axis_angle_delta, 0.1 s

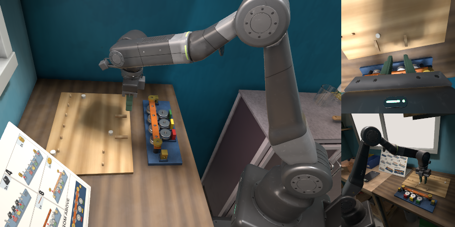R 634 -55 955, 0 -1 -100, 42 -91 0, 29. Base. Camera 335 555 1509, 18 -75 -64, -92 -36 17

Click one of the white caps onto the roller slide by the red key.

position: 1.3 4.8 -1.1; rotation: 0.17 -0.07 0.98 2.5; gripper: 2.7
base: 0.0 0.0 0.0
